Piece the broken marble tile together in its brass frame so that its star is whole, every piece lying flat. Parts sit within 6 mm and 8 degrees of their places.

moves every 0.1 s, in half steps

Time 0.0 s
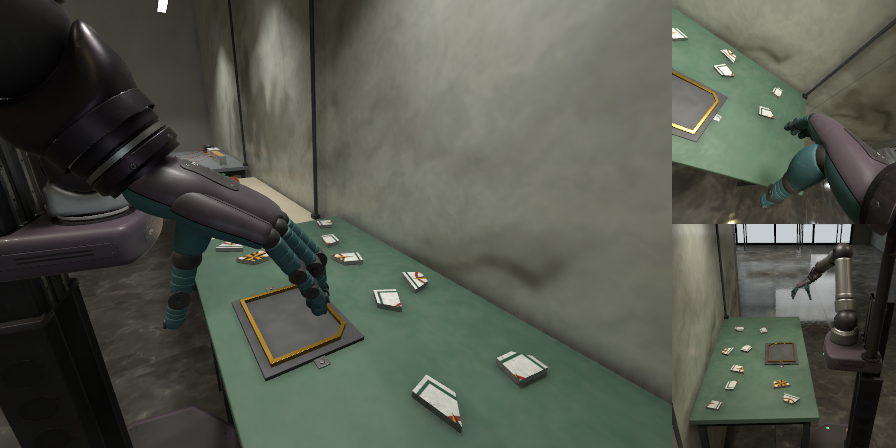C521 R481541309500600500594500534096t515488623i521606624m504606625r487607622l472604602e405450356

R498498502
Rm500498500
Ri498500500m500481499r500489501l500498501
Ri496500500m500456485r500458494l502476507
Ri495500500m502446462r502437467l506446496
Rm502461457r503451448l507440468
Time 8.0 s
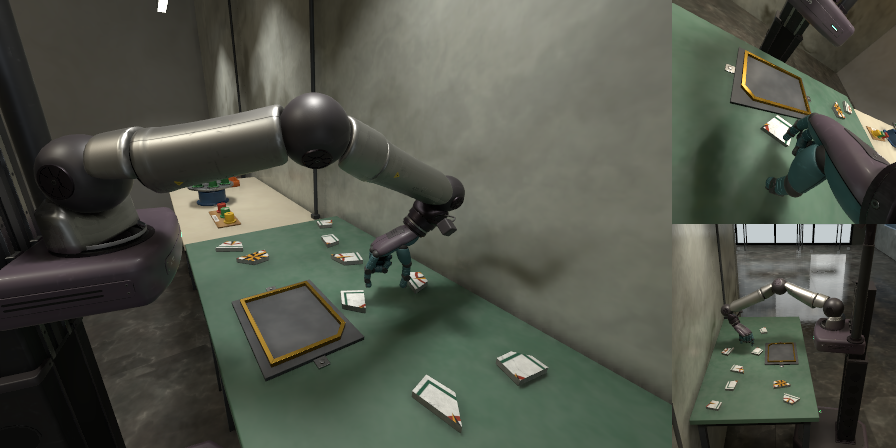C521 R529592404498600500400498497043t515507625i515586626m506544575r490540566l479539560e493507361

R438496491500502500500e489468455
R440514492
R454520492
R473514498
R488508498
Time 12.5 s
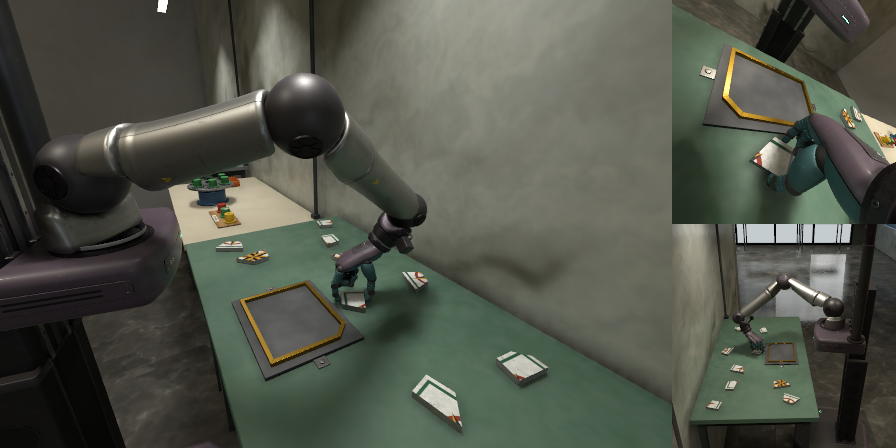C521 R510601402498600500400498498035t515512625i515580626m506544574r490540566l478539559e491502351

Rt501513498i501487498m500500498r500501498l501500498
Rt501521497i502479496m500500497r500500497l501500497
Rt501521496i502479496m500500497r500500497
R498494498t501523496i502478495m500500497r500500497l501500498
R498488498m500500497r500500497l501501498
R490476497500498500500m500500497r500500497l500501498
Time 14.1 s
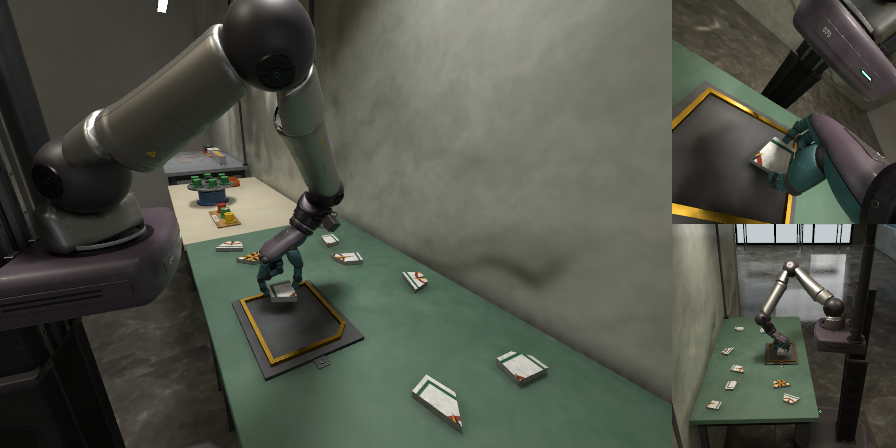C521 R470592397499600499408499462031t515515624i515577625m506545563r490542556l478542551e483483347

R415518486500478500500
R446518492500486500500
R473510494
R490504497
hold
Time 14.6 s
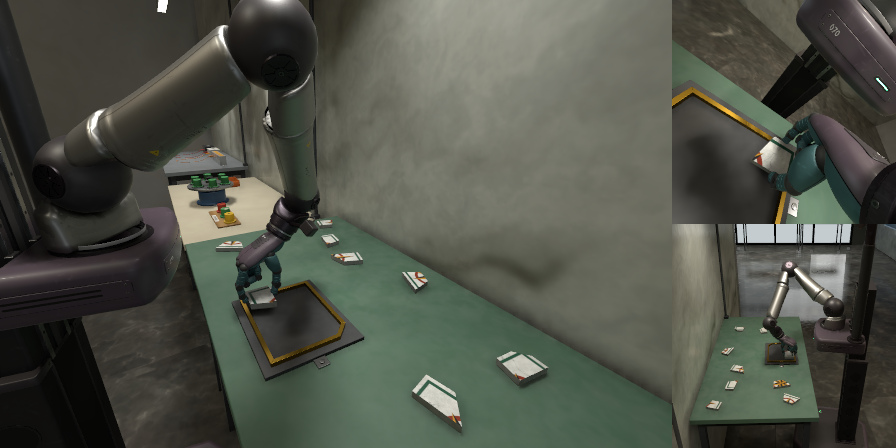C521 R459595395499600499412499452031t515515624i515577625m506545563r490542556l478542551e483483349

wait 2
R498500498
R498504498
R498508498
R500512498
R498510498
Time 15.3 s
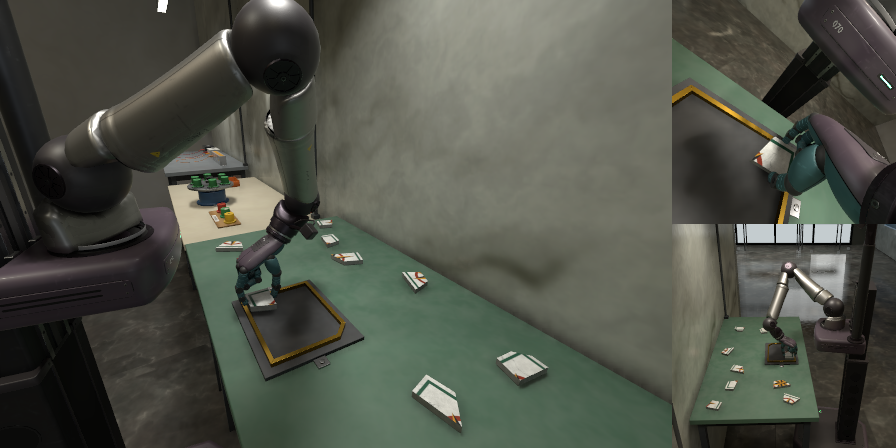C521 R459597395499600499412499452031t515515624i515577625m506545563r490542556l478542551e484484350

R494506501
R492504501
hold
hold
R496500499
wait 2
Rt500512499i501489499
Rt499500500i500500501
Rt500498500i500502500
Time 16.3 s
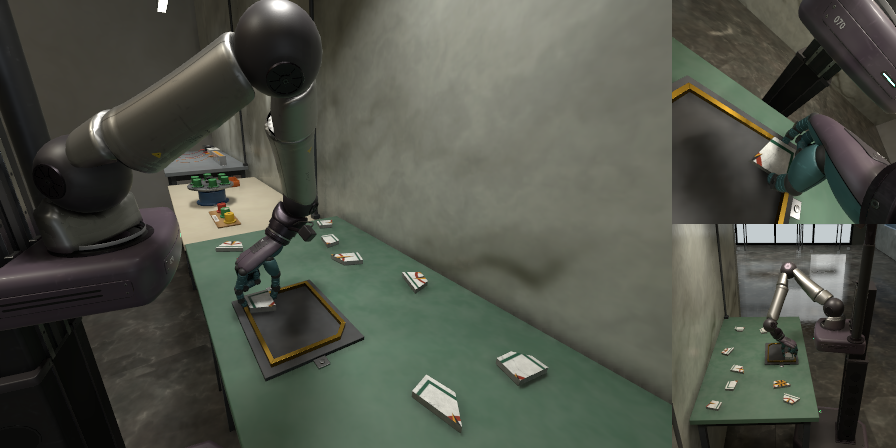C521 R458598395499600499412499452034t515512625i515578626m506545563r490542556l478542551e484484350

Rt500497500i500503500
hold
hold
Rt500501500i500501500m500499504r500500503l500499503
R500498498i500501500m500499507r500499504
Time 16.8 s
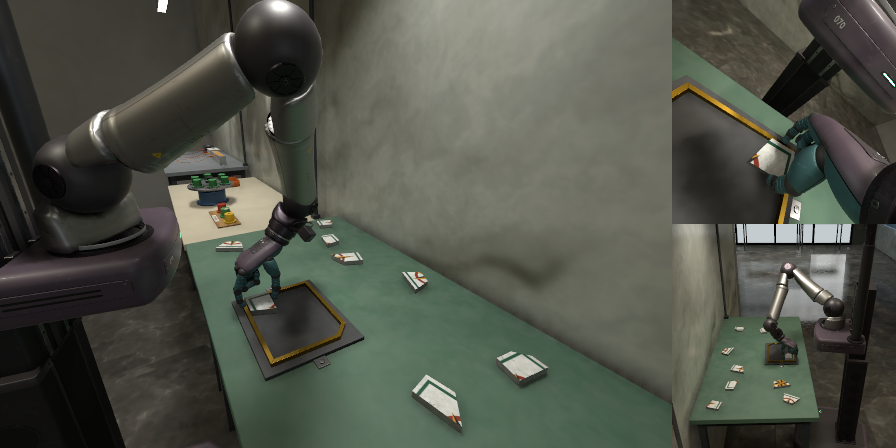C521 R458598395499600499412499452037t515510625i515580626m506544564r490542557l478541551e484485351

R500492498i500501500m500499507r500497504l501498506
R498482498m500500505r500497504
R503470495500506500500t500503500i500497500m500500504r500500506l501499505
R513460490500514500500t500510499i500490499m500500501r500501503l500500502
R529462480500530500500t500504500i500496500m500500502r500501503l500500502
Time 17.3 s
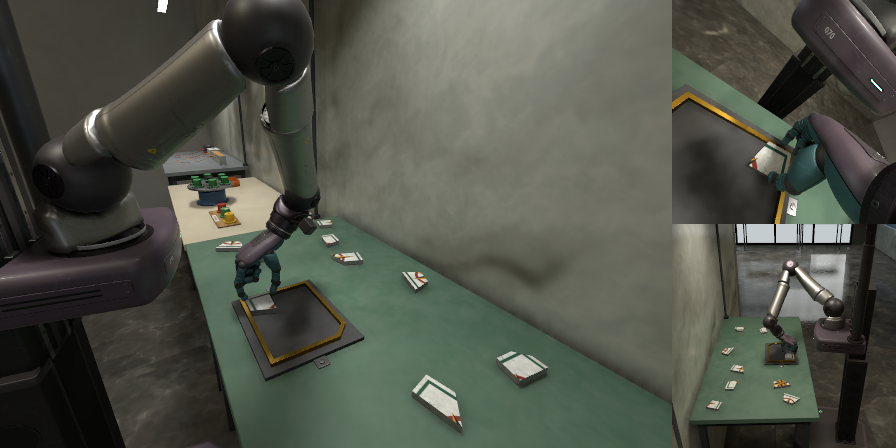C521 R459594395499600499411499455030t515515624i515577625m506543573r490540565l479539559e482481348

R547474465500548500500t500499500i500503500
R562486455500562500500
R569496448502570500500
R573498447502574500500
R573500447500576500500
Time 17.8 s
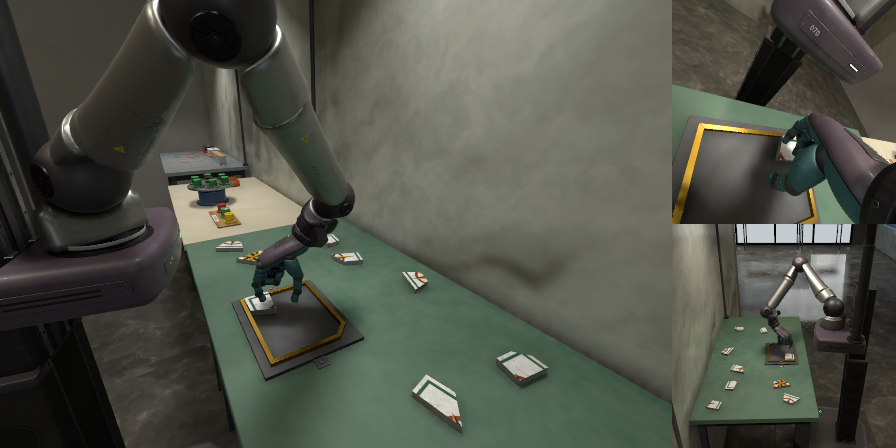C521 R473590384498600500400498504032t515514624i515579625m506543574r490540566l478539560e475479332

R575500447500576500500
R573500447500574500500
R573500445500574500500
R573498447500574498500e465512442
R573500447500574498500
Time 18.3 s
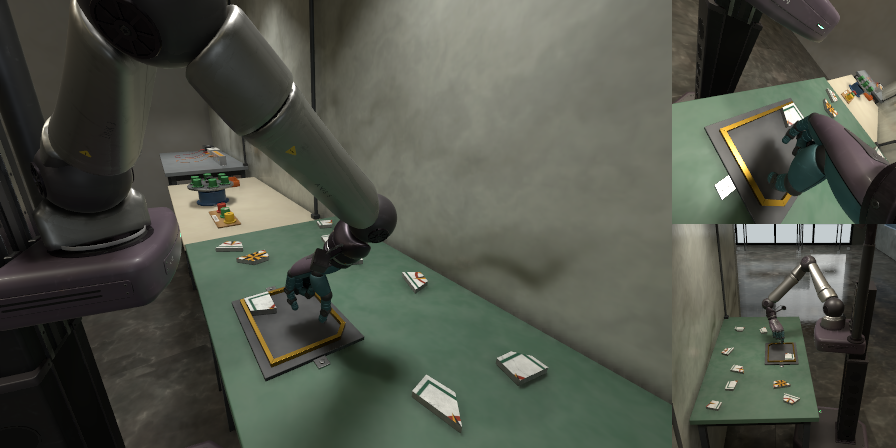C521 R490590373498600501418498557033t515514624i515579625m506543574r490540566l478539560e467480318

R573500447500574498500
R573500447500574500500
R573498449500574500500
R573498449500574500500
R573498449500574498500
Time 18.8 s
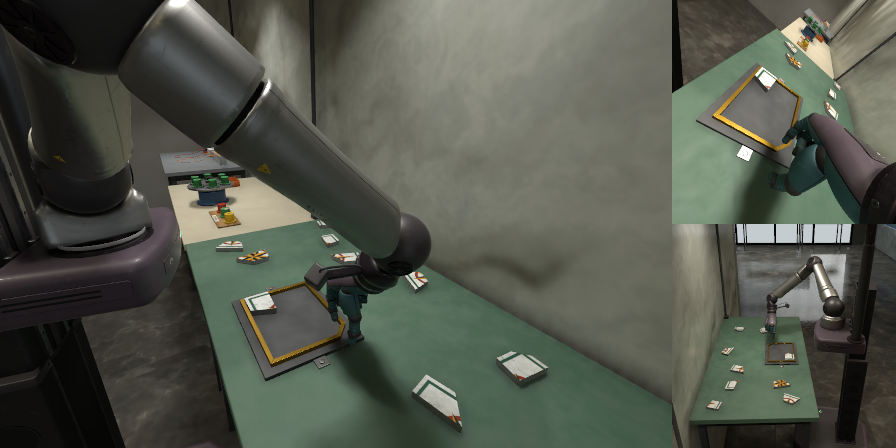C521 R506590362499600501461498592033t515514624i515579625m506543574r490540566l478539560e461482309

R573500447500574498500
R573498447500576498500
R573498449500576500500
R571498449500574500500
R573500449500574498500
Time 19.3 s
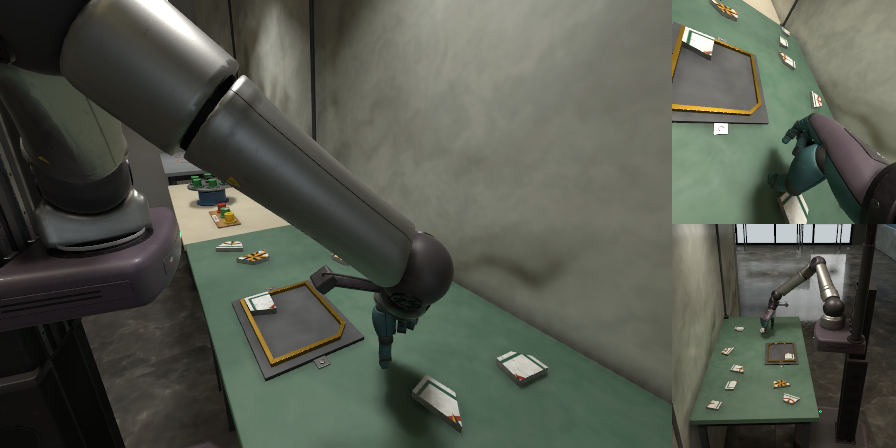C521 R521590351499600502511498599033t515514624i515579625m506543574r490540566l478539560e457483305

R571498449500574498500
R571502449500574498500
R569508450500572498500
R560516457500562498500
R546520467498548498500
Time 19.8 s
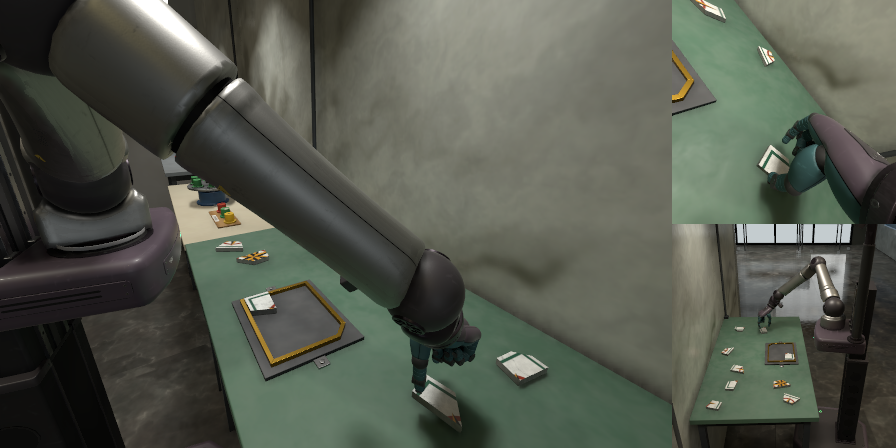C521 R537592340501600502561498580033t515514624i515579625m506543574r490540566l478539560e457483305

R529518480498530498500
R513510490500516500500
R502504498500506500500
hold
R496498503
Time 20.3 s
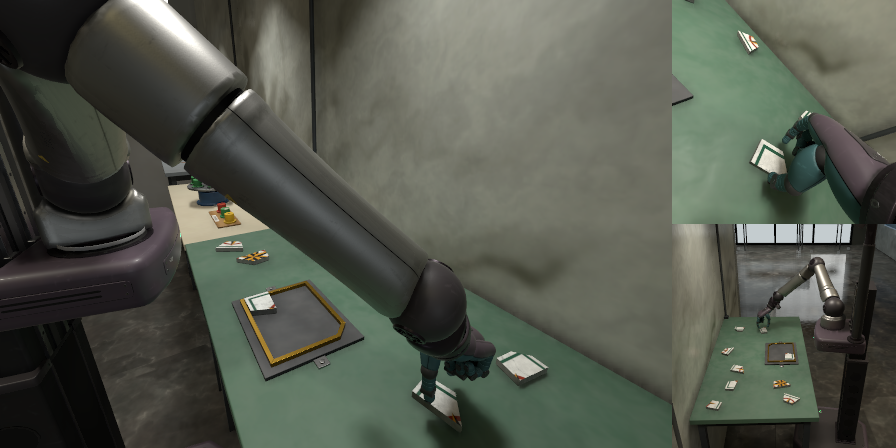C521 R541595337501600501571499570033t515514624i515579625m506543574r490540566l478539560e459484306

hold
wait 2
R496498503
R497498505
hold
R498498502
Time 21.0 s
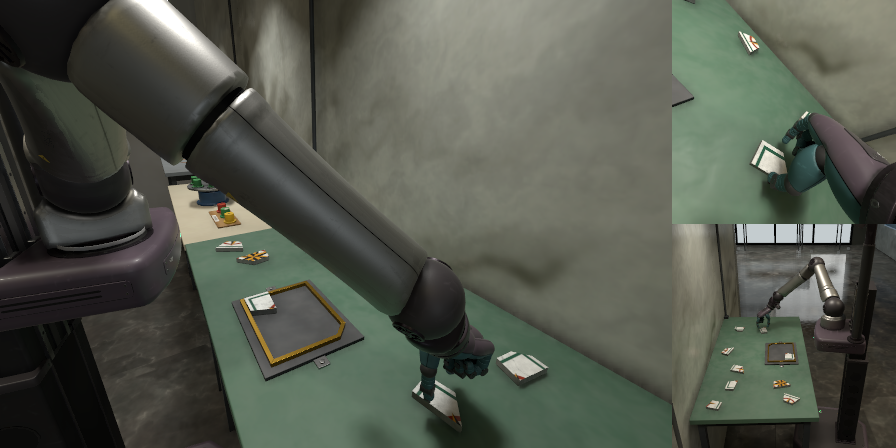C521 R541594338501600501571499570033t515514624i515579625m506543574r490540566l478539560e459484306

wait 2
R498506500
R498518500
R498528500
R498532500
R498526500
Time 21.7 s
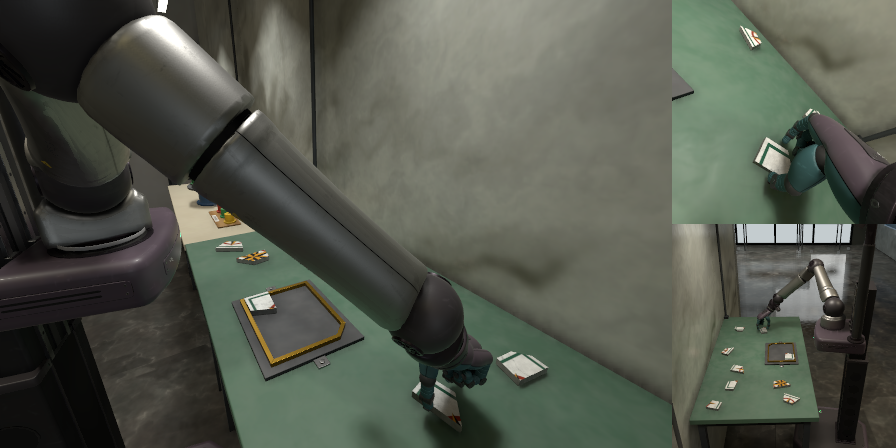C521 R541599338501600501571499570033t515514624i515579625m506543574r490540566l478539560e460487305

R498518500
R496510501
hold
hold
Rt500505500i500495500
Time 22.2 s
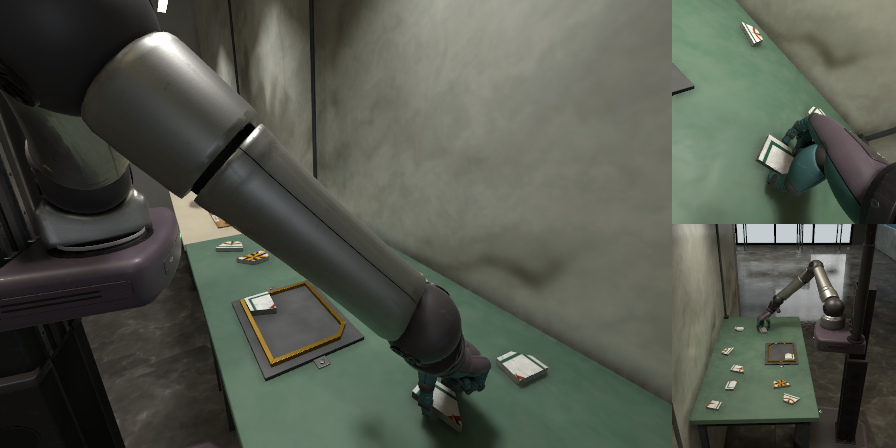C521 R540601338501600501571499570032t515514624i515579625m506543574r490540566l478539560e460489304

hold
Rt500505500i500495500
hold
Rt500510498i501490498m500500498r500500498l501500498
Rt501518496i502482496m500500497r500500497
Rt501521495i502480495m500500497r500500497l501500497
R498490500t501522495i502479495m500500497r500500497
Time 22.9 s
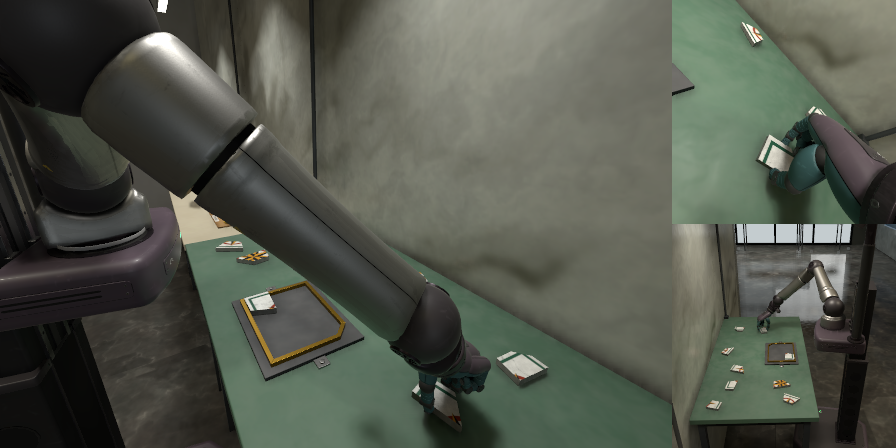C521 R540601338501600501571499570024t515520624i515574625m506544571r490540563l479539557e460489304

R496482503m500500497r500500497l500500498
R488468514m500500497r500500497l500500498
R474460530500504500500m500500497r500500497l500500498
R449456556500506500500
R431460579500510498500i503479495m500500497r500501497l500501498
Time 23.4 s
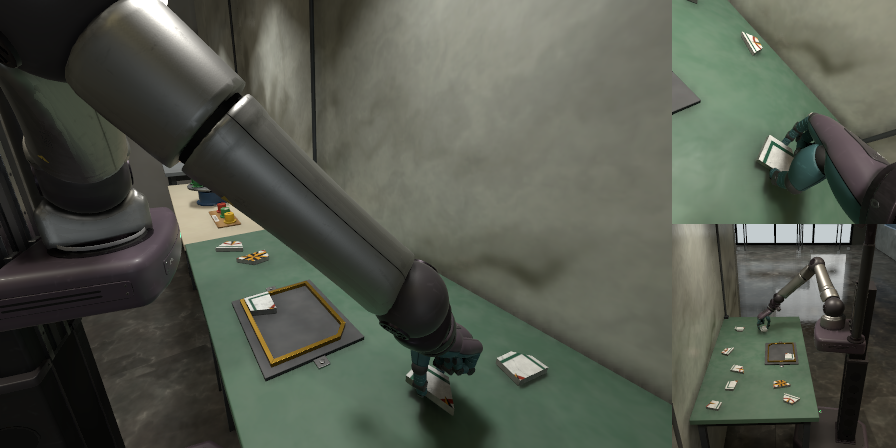C521 R537596342501600501572499569024t515520624i515574625m506544567r490540559l479539554e458482306

R415470597500510500500
R410478602500512500500m500500497l500501498
R408488604500512500500
R406494605500512500500m500501498r500501499l500501499
R406496605500510500500
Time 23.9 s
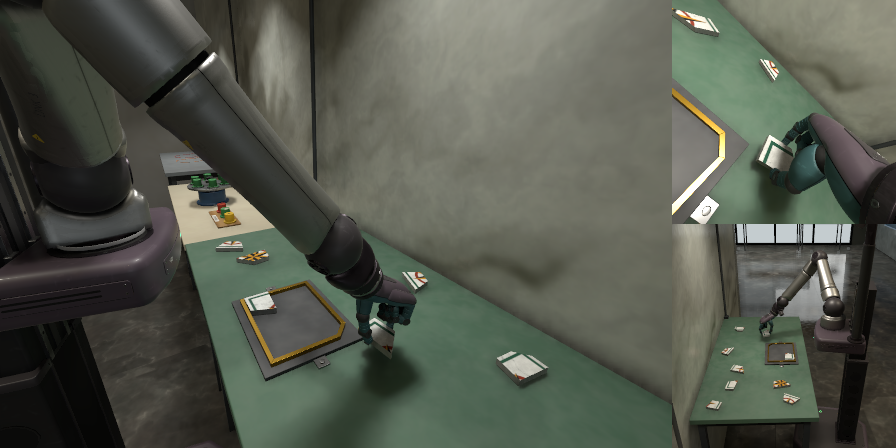C521 R518591364501600501578498563024t515520624i515574625m506544563r490541557l478541552e453472311

R406498605500512500500
R406498605500512500500t502522495r499502499e522492529
R406498605500512500500e533500534
R406498605500510502500e542506540
R408500604500510502500
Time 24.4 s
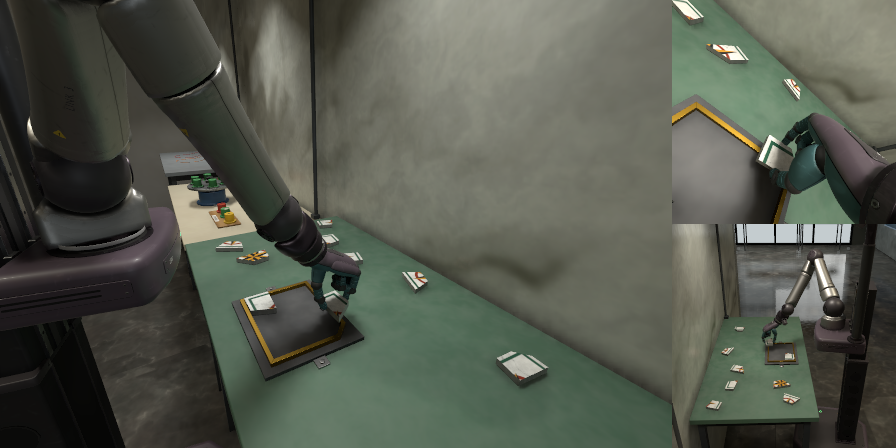C521 R499591386501600501583498555025t515520624i515574625m506545562r490543556l478542551e459470318

R410506602500512500500
R413512595500512500500
R428518577e577554560
R449520554500506500500e563554547
R472514528e538538527
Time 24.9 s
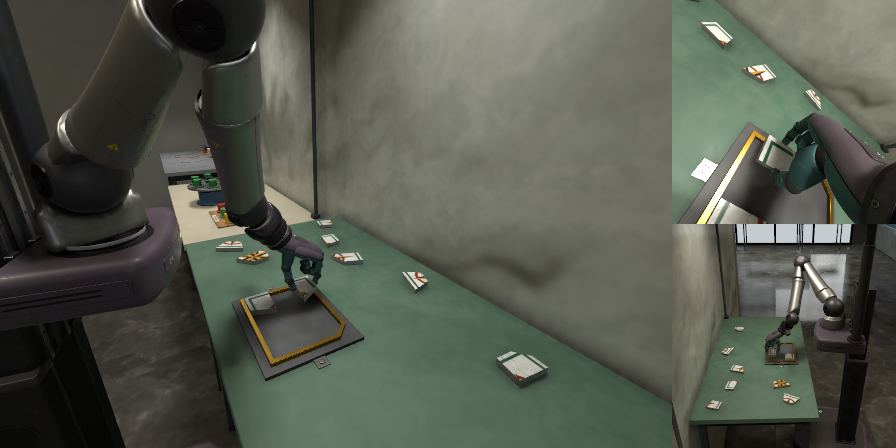C521 R482594405501600501587499549025t515520624i515574625m506545562r489543556l478542551e474478331

R488506512e516518516
hold
hold
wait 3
R500500498
R499500496
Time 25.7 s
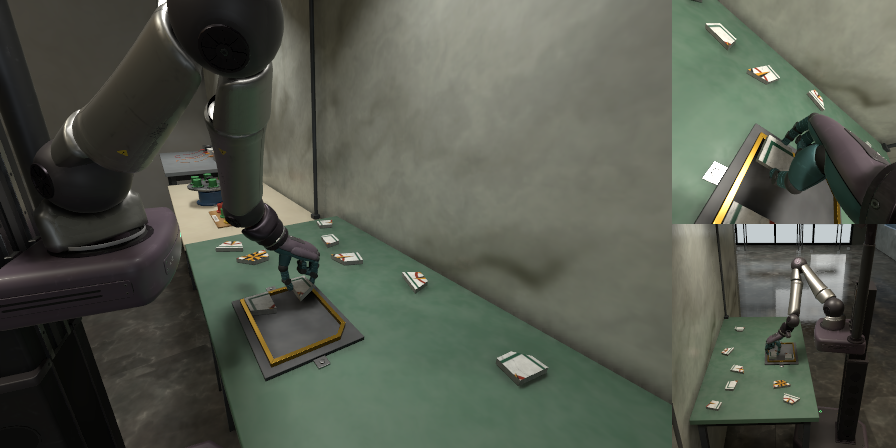C521 R481595407501600501587499549025t515520624i515574625m506545562r489543556l478542551e476480332

hold
R500500498
hold
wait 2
R498500500
R498504500500502498500
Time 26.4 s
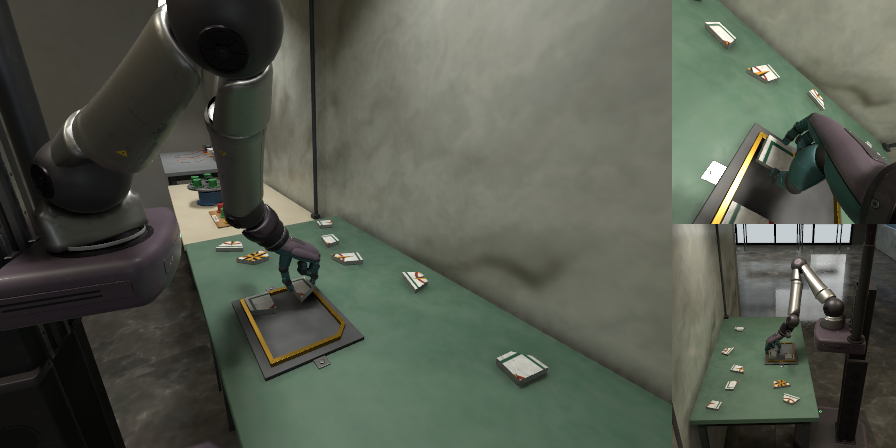C521 R481596407501600501587499549025t515520624i515574625m506545562r489543556l478542551e476481332

R498510500
R498512500
R498512500500502500500
R498506502
R501502506
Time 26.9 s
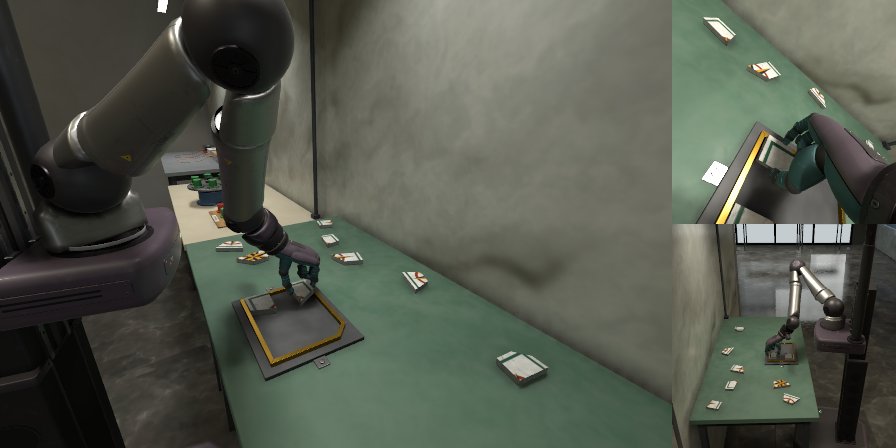C521 R481598407502600501588498547025t515520624i515574625m506545562r489543556l478542551e479484333

R499502506
Rt503522495
R500498498
R500496498
hold
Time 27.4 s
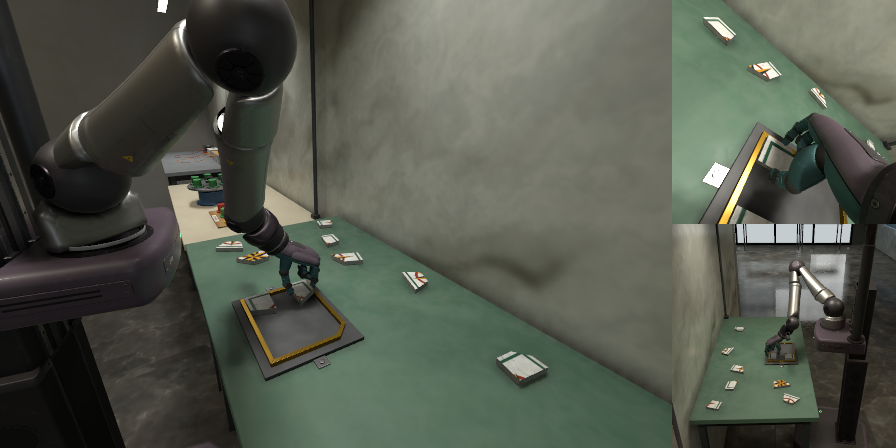C521 R481598408502600500588498547025t515519624i515573625m506545562r489543556l478542551e479484334

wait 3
Rt502517497i501485497
Rt501506499i501495499
Rt500499500i500501500
Rt500497500i500503500
hold
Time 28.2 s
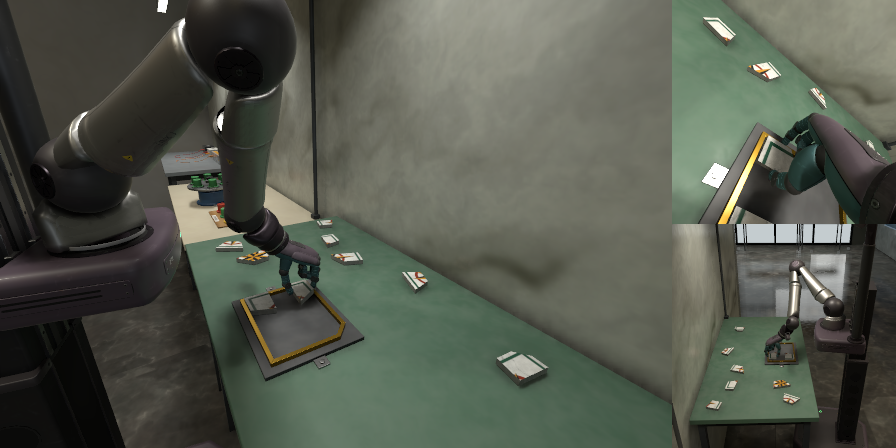C521 R481598408502600501588498547028t515517625i515575625m506545562r489543556l478542551e479484334

R498498500i500501500
Rm500499504r500499502l500499502
Ri500501500m500498507r500498506l500500503
R498494498m500499509r500499504l500499504
R498486498r501497504l501497504
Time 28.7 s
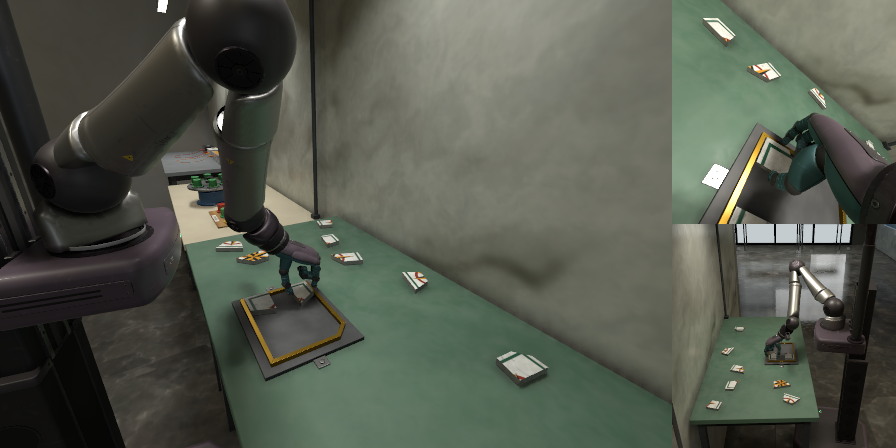C521 R481598408502600501588498547029t515516624i515577625m506543569r490541560l478541554e479484334

R498476500t500498500i500503500m500501504r501498504l501498504
R502466514l501499503
R505460534500502500500m500500502r500500502
R509466565r500500502l500500502e505472560
R515478591500504500500e522494582
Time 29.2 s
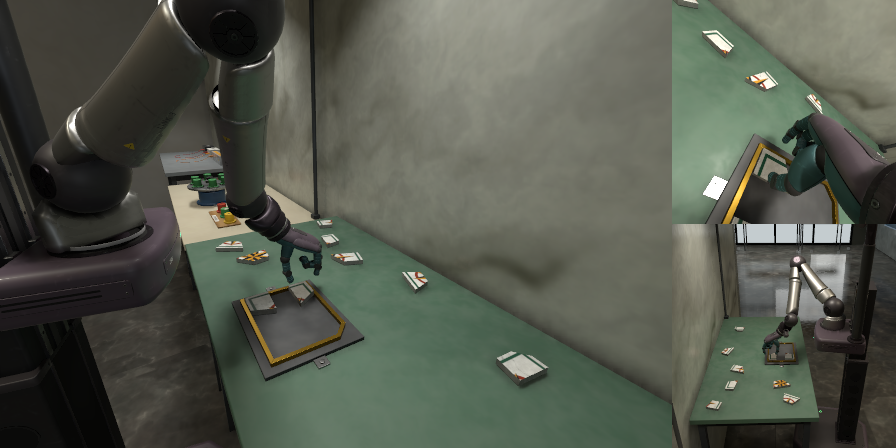C521 R482591413502600501588498547032t515514624i515580625m506543574r491539565l479539559e476476339

R518490611500506500500r500501501e534512598
R519496618500506500500e534520606
R520498622500506500500e530524607
R520498622502506500500e523526604
R520498622502506500500e519530600
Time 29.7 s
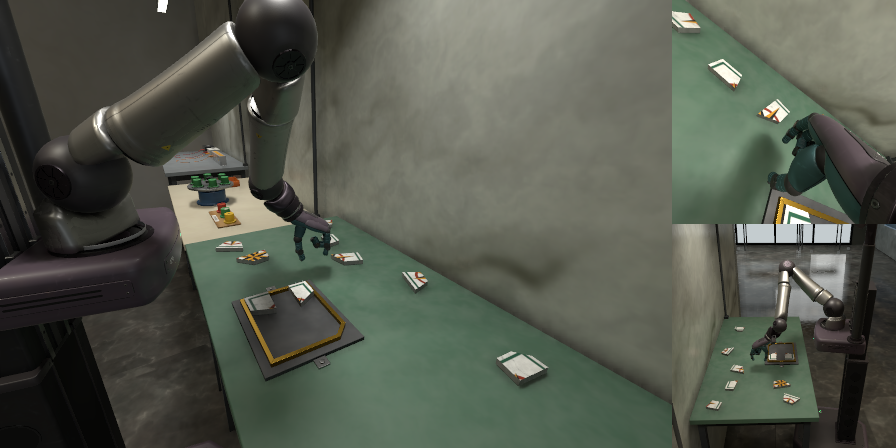C521 R487590438501600500590499543033t515514624i515580625m506543574r491540566l478539560e483480361

R519498620500506500500e514532597
R519498620500506500500e510536596
R519498620500506500500e506538594
R521498620502506498500e499538593
R521498620502506498500e495542592
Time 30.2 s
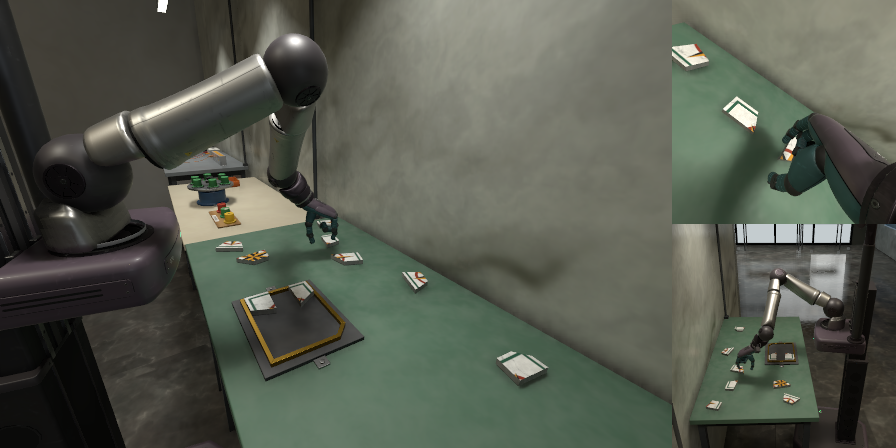C521 R491590462501600500592499539033t515514624i515580625m506543574r491540566l478539560e485487382

R521504616502506498500
R520510610500506500500
R515518589
R511522563
R505516532502502498500
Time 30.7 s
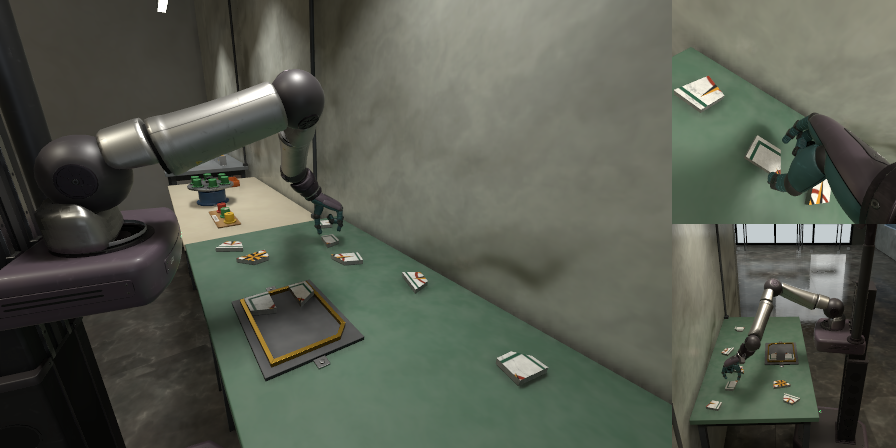C521 R495593486501600500594499535033t515514624i515580625m506543574r491540566l478539560e483497399

R502506512
hold
hold
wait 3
R499496496
hold
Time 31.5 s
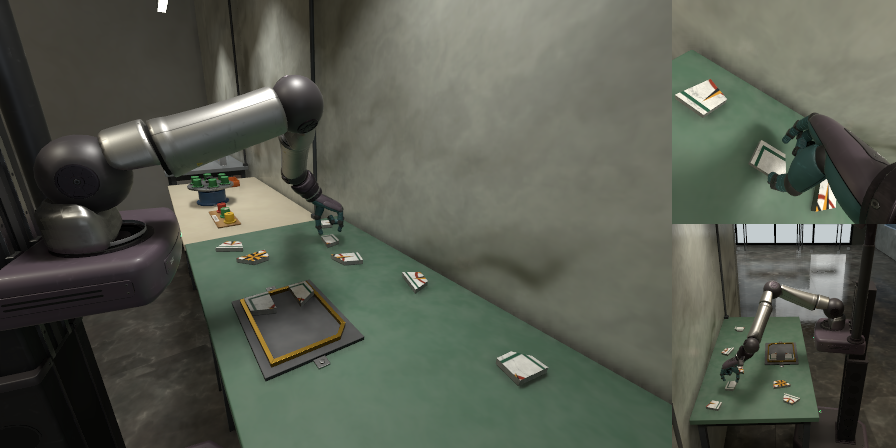C521 R496594489502600500594498535033t515514624i515580625m506543574r491540566l478539560e482498401

hold
hold
R498508498
R498518498
R498528498
R500532498
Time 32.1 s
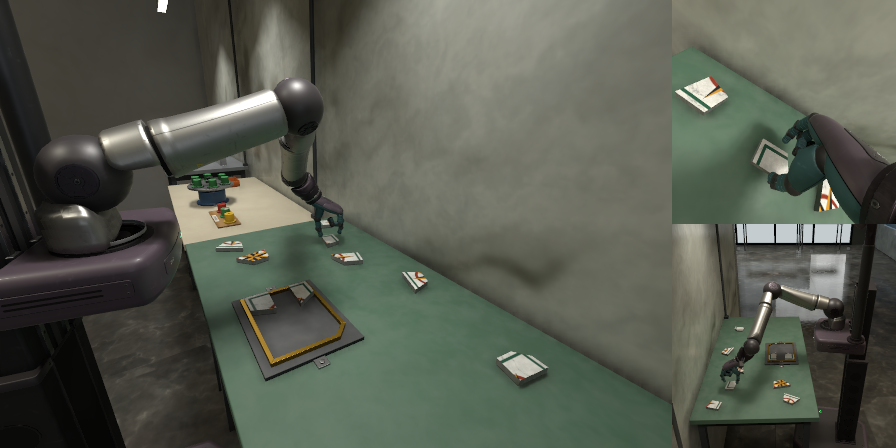C521 R496597489502600500594498535033t515514624i515580625m506543574r491540566l478539560e483499402

R499528496
R497520496t500505500i500495500
hold
R498502498t500505500i500495500
Ri500498500
Rt501510499i501491499m500500498r499500498l501501498
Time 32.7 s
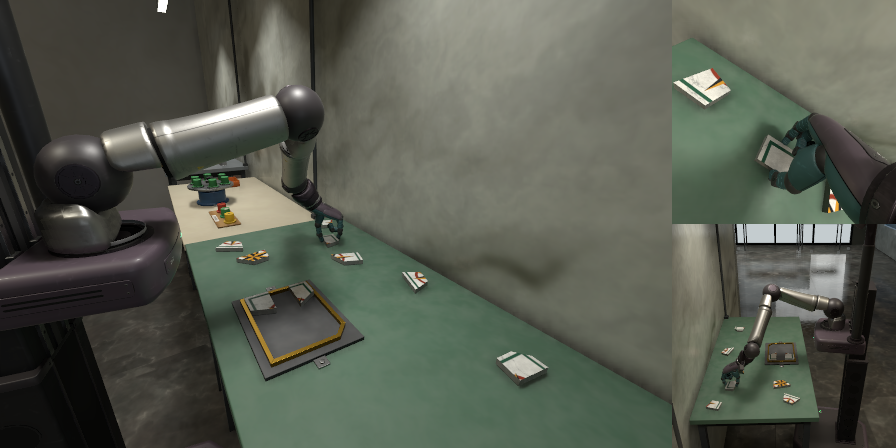C521 R496601489502600501594498535027t515518625i515576625m506543574r491540566l478539560e483502403

Rt501518497i502483497m500500497r500500497
Rt501521495i502480495m500500497r500500497l501500497
R500492498t501522495i502478495m500500497r500500497l501500497
R499484494500502500500m500500497r500500497
R498468484500508500500m500500497r500500497l500500498e502486488
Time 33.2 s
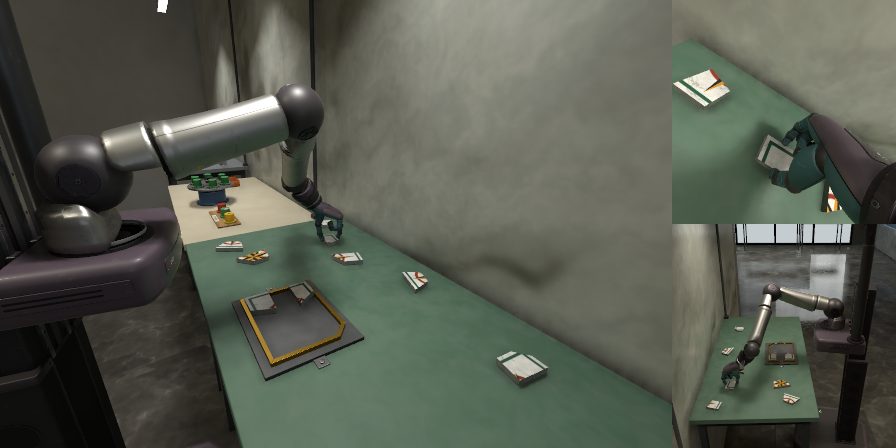C521 R496600489502600500594498534024t515520625i515574625m506543570r490540561l479539556e483501403

R493458469500520500500m500500497r500500497l500500498
R490456445500538500500
R487462421500554500500m500500497r500501498l500501498
R482470406500564500500
R481478396500570500500
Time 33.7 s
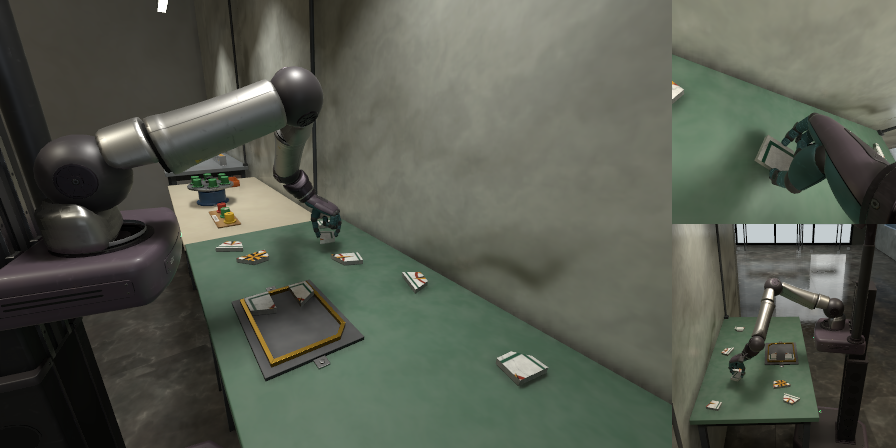C521 R493592475502600500600498501024t515520625i515574625m506543565r491541558l479540553e482495399

R481486394500574500500m500501498r499501499l500501498
R483492393500574500500e507494479
R481496394500574500500
R480500392498574500500m500501499r500501499
R480500392498574500500
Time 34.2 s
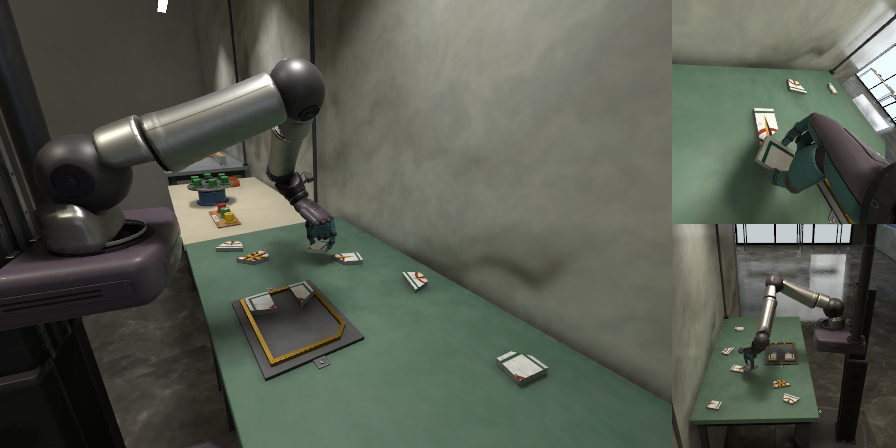C521 R489591452502600500586498449025t515520625i515574625m506545563r490542556l478541551e484492393

R480498392498574502500
R483498393500574502500
R483498393500574500500
R481500394498574500500e516504443
R480500392498574500500
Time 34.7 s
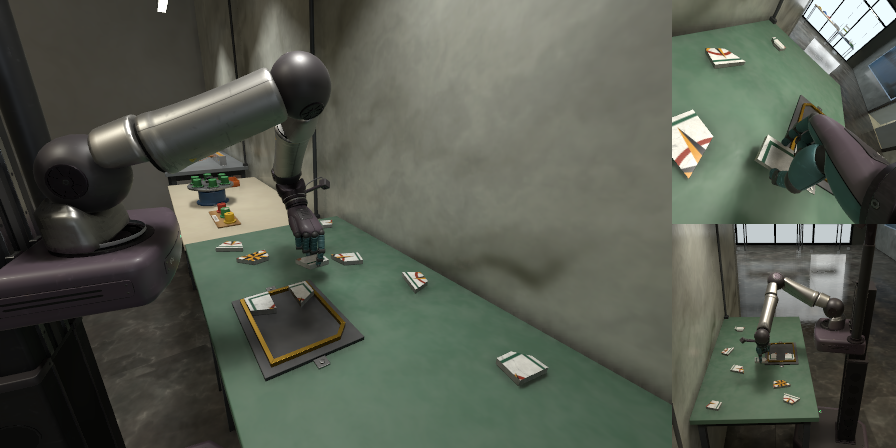C521 R486591432501600499551499414025t515520625i515574625m506545563r490542556l478541551e486491384

R480498392498574502500
R480498392500574502500
R481498394500574500500
R481498394500574500500
R483498393500574500500e498494399
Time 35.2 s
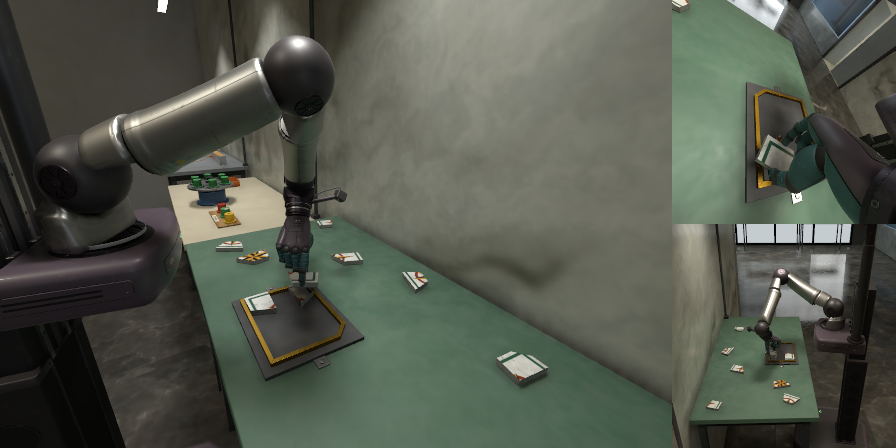C521 R482591407501600499492499400025t515520625i515574625m506545563r490542556l478541551e488490366

R483498393500574502500e491492396
R481500394500572502500e484492391
R481498396500572500500
R481498396500572500500
R481498396500572500500
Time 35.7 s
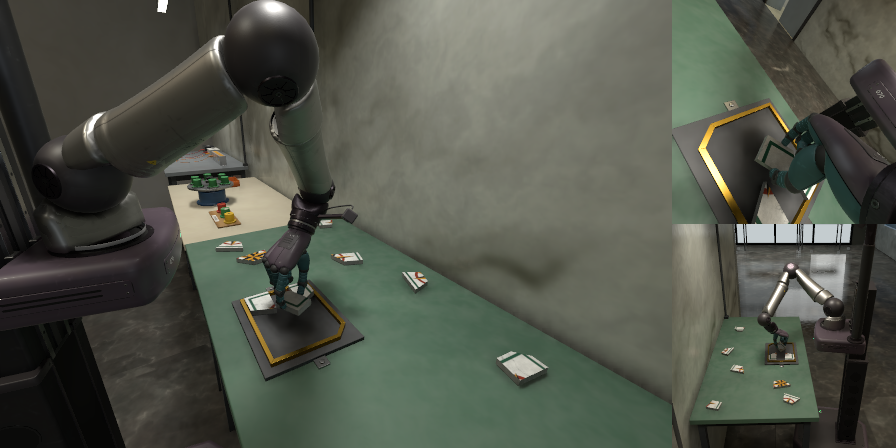C521 R478591386500600499446499416025t515520625i515574625m506545563r490542556l478541551e484487343

R481506396500572502500
R482512402500568502500
R485520421500554500500
R490520445498538500500
R494516471498522500500
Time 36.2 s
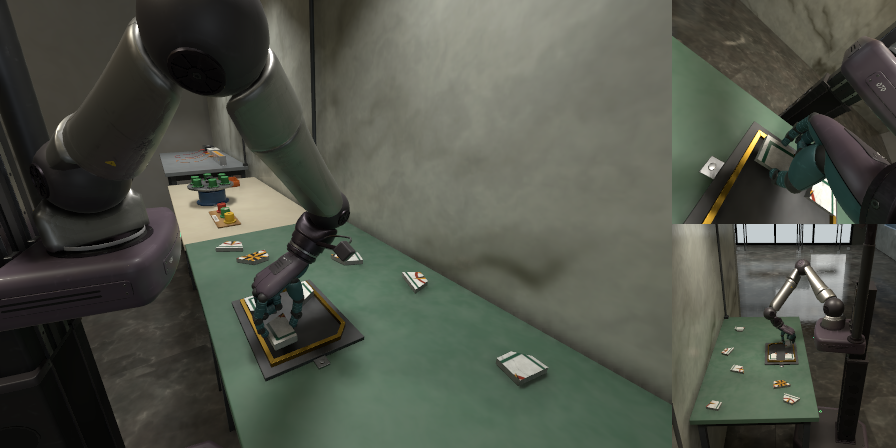C521 R475595366499600499413499450025t515520625i515574625m506545563r490542556l478541551e474485324

hold
hold
hold
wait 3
R498498502
hold
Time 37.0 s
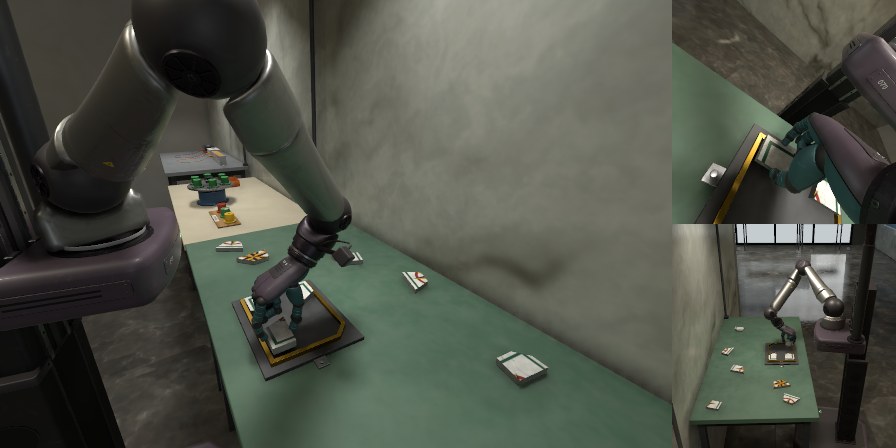C521 R475595366499600499412498453025t515520625i515574625m506545563r490542556l478541551e474486322

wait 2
R498500500
R498502500498500502500
R498504502496498503500
R498508502
R498510500
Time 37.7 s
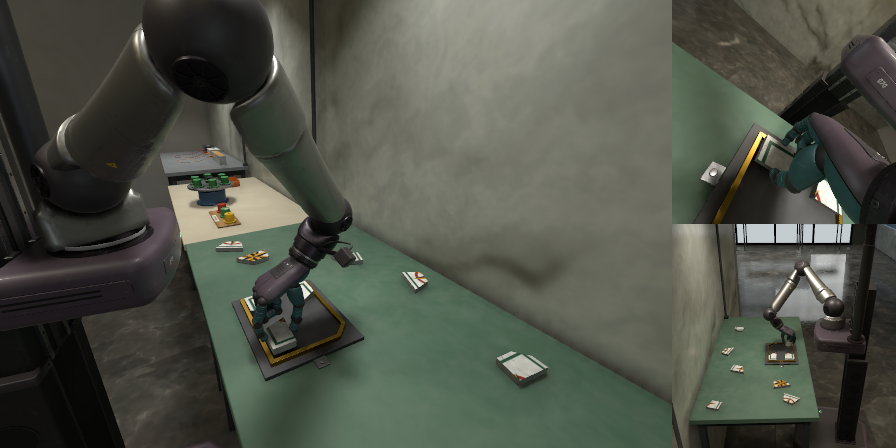C521 R475596366497600497412497452025t515520625i515574625m506545563r490542556l478541551e475487324

R497510496
R497508494e501512492
R497506494
hold
hold
